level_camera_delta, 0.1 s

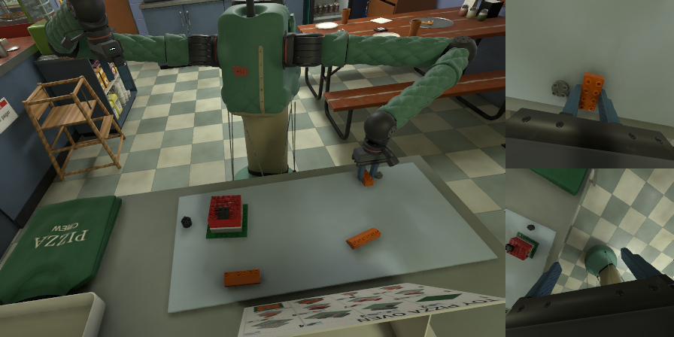R -448 329 818, 0 100 0, -73 0 68, 110. L 347 689 697, 0 100 0, -99 0 -13, 30. Base. Camera 715, -5 66 75, 100 8 0

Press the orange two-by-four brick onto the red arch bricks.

R500500500 L476487493500501500471 B500500500
